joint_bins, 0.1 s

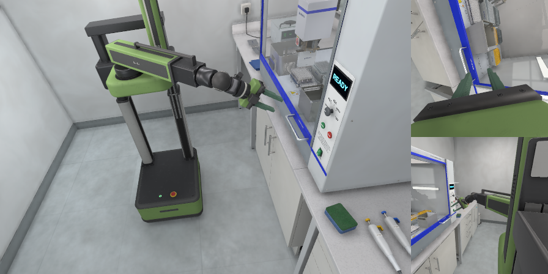R joints -47 97 46 -52 31, 471 665 159, 0 84 -55, 0 55 84, 44. Torso joints 799. Camera 1292 384 768, -74 -2 -67, 8 99 -12

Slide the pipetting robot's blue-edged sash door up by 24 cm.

128 128 128 128 128 102 120
